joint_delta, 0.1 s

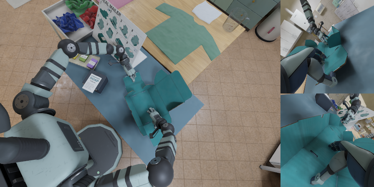R joints 114 20 13 89 -20 -26 -77, 507 -129 868, -7 4 -100, 27 96 2, 81, tips 12 -19 98, 18 95 100, 1 97 98, -11 99 97. L joints 100 33 37 64 -15 -58 -99, 558 164 905, 0 -28 -96, 4 96 -28, 32, tips 12 -8 91, 13 -68 91, 5 -36 62, -9 -33 56. Torso joints 745. Base. Camera 309 -180 1814, 25 23 -94, 79 -61 6

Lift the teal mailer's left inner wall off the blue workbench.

R479487499483511489505500t500505502i500500501m502500503r500500500 L536509544556577517478494t502494499i500501500m500500501r500500500 T499 B500500499
